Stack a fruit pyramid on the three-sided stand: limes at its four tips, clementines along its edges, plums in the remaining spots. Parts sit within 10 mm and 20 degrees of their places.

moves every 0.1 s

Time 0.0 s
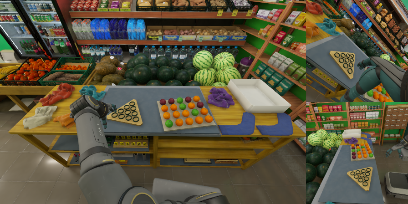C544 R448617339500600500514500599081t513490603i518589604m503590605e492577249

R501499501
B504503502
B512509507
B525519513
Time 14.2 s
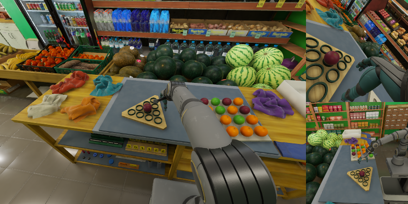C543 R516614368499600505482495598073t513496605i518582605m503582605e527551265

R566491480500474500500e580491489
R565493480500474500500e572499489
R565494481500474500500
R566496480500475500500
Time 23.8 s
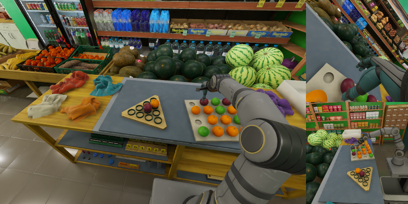C543 R575612387505599513520486597072t512497605i518582605m503581605e558555279

R579498502503522499500
R579499502504522499500
R579500503504521499500
R579502503503520499500
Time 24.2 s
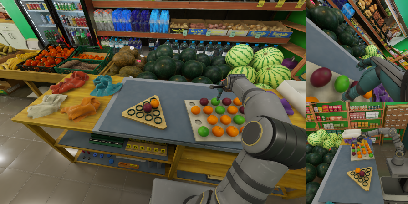C543 R599612388509599515542483589072t512497605i518582605m503581605e562558283

R579504503503519499500
R578506503503518499500
R572509503502515499500
R563512503502513499500
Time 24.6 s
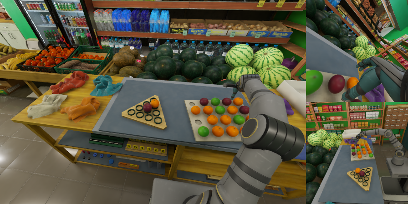C543 R622613389512598515558481579072t512497605i518582605m503581605e569565289

R548514503
R533514503501506499500
R519510502
R510506502
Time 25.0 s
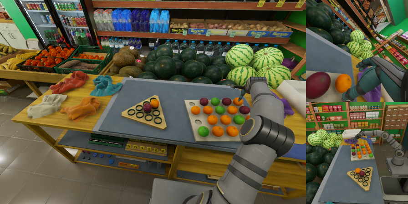C543 R635617390514598515564480574072t512497605i518582605m503581605e574572294

hold
hold
R500500500
hold
R500503500t500501500i500497500m500497500
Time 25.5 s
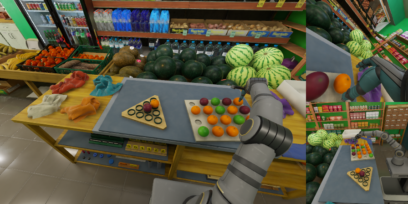C543 R636618390514598515564479574072t512497605i518582605m503581605e574573294

R503519503t500504500i500495500m500495500
R505535505m500495500
R506541506500499501500t500503500i500496500m500495500
R505536506t500503500i500495500m500495500
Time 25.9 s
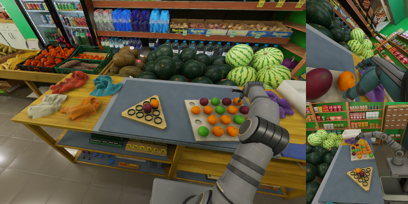C543 R637625391514598515564479574063t513501605i518577605m503576605e575575296

R503524504t500503500i500495500m500495500
Rt500503500i500495500m500495500
Rt500503500i500495500m500495500
Rt500503500i500495500m500495500
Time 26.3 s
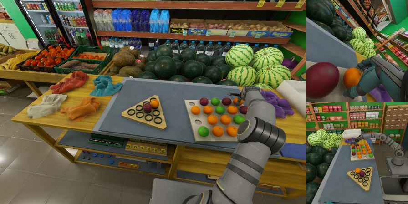C543 R638631392513598516563479575054t513504605i518571605m503570605e577578297

Rt500503500i500499500m500495500
Rt500499500m501500500
Rt500503500i499497500m500499500
Rt500508500i499494500m500498500
R500500500t500510499i500493499m500496499
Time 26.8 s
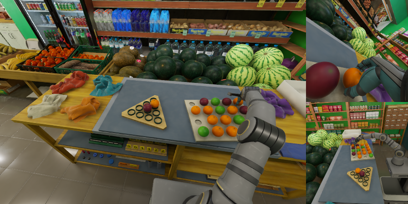C543 R638632392513598516563480575051t513506605i518569605m503569605e577578298

Rt501509500
R500496500t501510499i500491499m500494499
R500488500
R495475500
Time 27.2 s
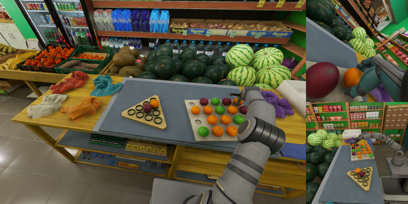C543 R638631392513598516564480575049t513506604i518567605m503567605e576578297

R488462500t500511500i499493500
R475453500
R459450499
R445453499
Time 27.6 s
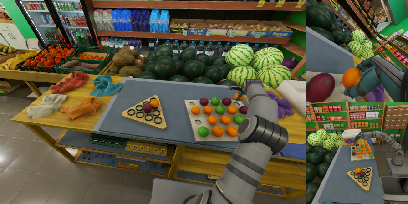C543 R632619392513598516563479574049t513506605i517567606m503566605e573572295

R435460499e465466483
R429468499e464469482
R425475499
R422480498
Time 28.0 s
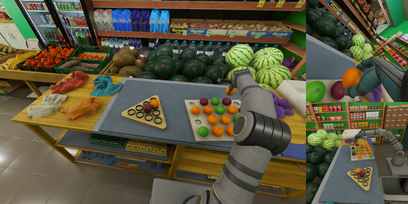C543 R612608392513598516563479574048t513506605i517567606m503566605e562563291

R421484498
R421488498
R421491499
R421494499
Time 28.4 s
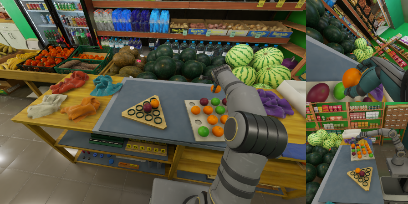C543 R588604391513598516563479574048t513506605i517567606m503566605e552557286

R420496499
R420498499
R420500499
R420501499
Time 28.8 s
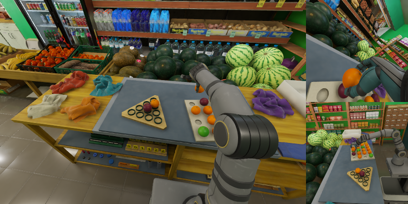C543 R564604391513598516563479574048t513506605i517567606m503566605e544555284

R420503499
R420505499
R421506499
R421508499
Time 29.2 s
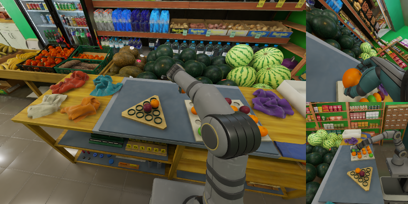C543 R543604391513598516563479574048t513506605i517567606m503566605e538556286

R421509498
R421511498
R421513498t499512499m501497499
R422515499e468526523
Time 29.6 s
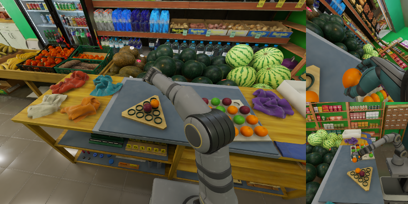C543 R517608390513598516564479574048t512506605i517567606m503566605e530561291

R422518499e465531523
R429523499e465533522
R440530498e467532518
R457536499e475527513
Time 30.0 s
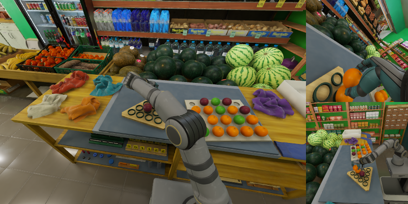C544 R496613388513598515564479574048t511506604i517567606m504567605e521569296

R475539499e484519509
R489536499t501511500i500493499m500496500e492511507
R497529499
R499520500
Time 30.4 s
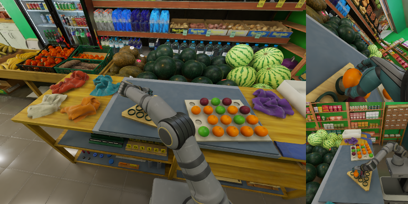C544 R489624388513598516564479574048t511506605i518567605m503567605e517574298

hold
R501504500
hold
hold
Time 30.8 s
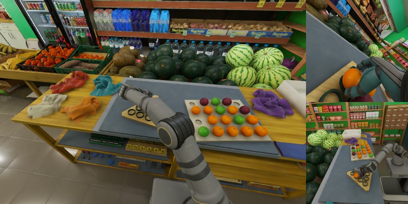C544 R489627388513598516564479574048t511506605i518567605m503567605e517574299

Rt502512499
hold
R501500500t501506500i500497500m500498500
R502501501t499500500i500499500m500499500
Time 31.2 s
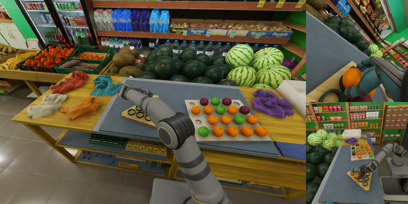C544 R489627388513598516564480574049t512506604i518568606m503567606e517574298

R503502501t499499500i500501500m500501500
Rt499499500i500501500m500502500
Rt500498500i500502500m500503500
Rt500497500i500503500m500503500
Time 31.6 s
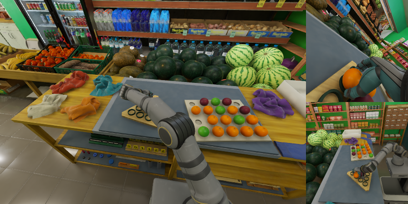C544 R490628388513598516564479574054t512503604i518570606m503570606e517574299

R501496500t500492500i500511500m500511500
R500491499t501492500i500512500m500512500
R501481496t501496500
R504471491
